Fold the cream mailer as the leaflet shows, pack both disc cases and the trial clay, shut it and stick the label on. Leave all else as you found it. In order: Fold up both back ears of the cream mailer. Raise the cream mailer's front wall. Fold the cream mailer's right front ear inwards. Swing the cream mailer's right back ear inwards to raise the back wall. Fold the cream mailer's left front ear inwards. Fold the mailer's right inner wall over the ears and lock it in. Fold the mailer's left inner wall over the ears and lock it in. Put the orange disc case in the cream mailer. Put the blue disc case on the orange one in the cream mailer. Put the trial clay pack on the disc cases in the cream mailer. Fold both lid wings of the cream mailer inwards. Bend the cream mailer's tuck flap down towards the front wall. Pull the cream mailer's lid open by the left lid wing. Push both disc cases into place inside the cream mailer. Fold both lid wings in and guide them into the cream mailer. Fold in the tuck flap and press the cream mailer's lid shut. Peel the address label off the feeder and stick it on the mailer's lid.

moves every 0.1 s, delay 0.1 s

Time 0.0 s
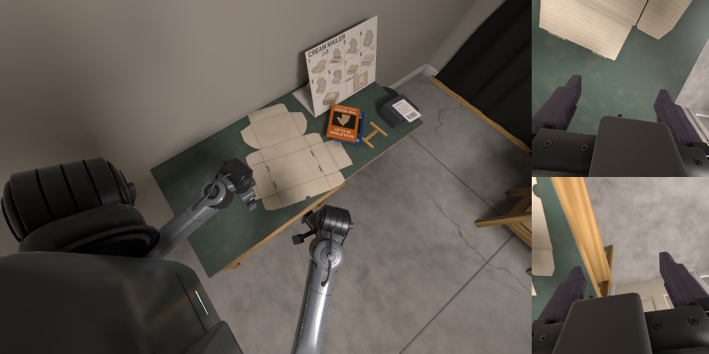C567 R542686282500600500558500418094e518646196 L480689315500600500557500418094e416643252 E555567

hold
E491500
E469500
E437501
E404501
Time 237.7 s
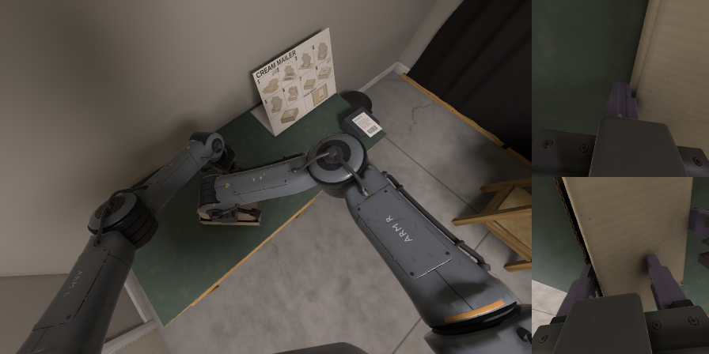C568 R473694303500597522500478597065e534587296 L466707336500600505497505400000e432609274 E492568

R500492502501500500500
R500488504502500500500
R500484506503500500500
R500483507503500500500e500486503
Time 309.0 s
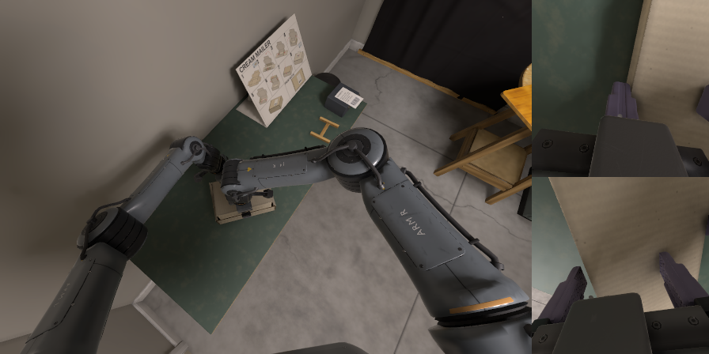C568 R481702303497599511474489596094e543590292 L466710332522597511527505404000e423617261 E492568

R501503498497500499500
R501506497494500499500
R501508497492500498500
R501508497492500498500
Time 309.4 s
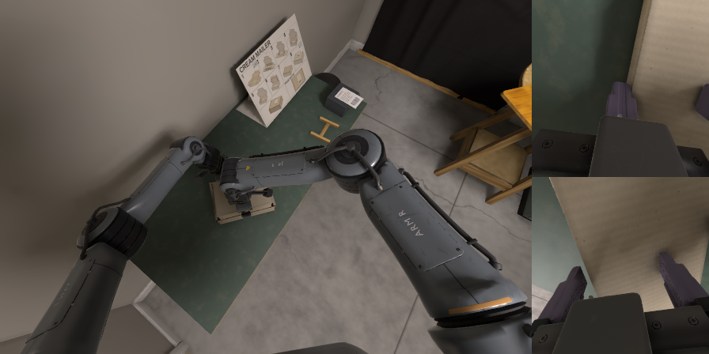C568 R481703302498600505474494596094e542592291 L466710332522597511527505404000e423617261 E492568

R501508497494500498500
R501507497495500499500 L500499500
L499496502
L497491505
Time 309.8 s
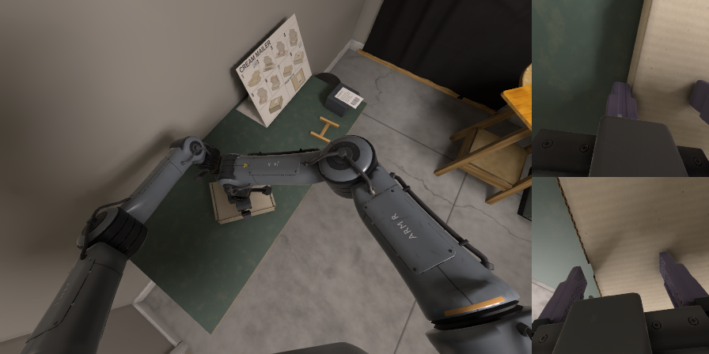C568 R481705302500600498474502596094e540593290 L466710332522597511527505404000e423617261 E492568

L495483506
L493477506
L493475506e490487505
L494478503
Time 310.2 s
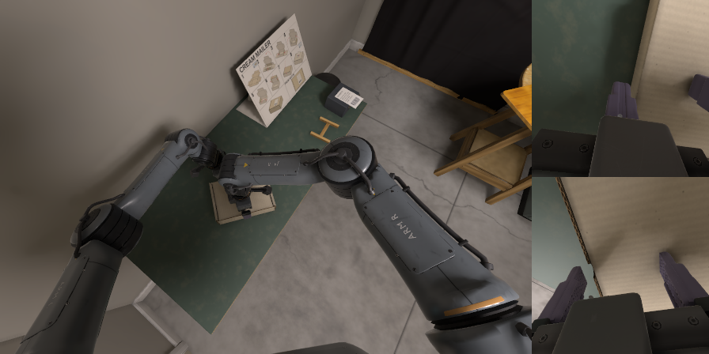C568 R481705302500600498474502596094e540594290 L463702335522597512527505404000e420613263 E492568

L497486501
hold
hold
hold
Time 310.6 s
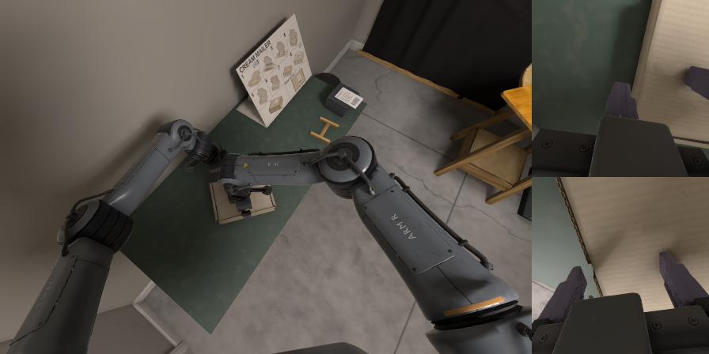C568 R481705302500600498474502596094e540594290 L462697336522597511527505404000e419611263 E492568

R502494499500500500500 L496490493504499500500
R504485501502499501500e510486507 L490478486509499501500
R510476508504498505500e525478514 L483468480513500503500
R519471514506497508500 L483461478515500503500
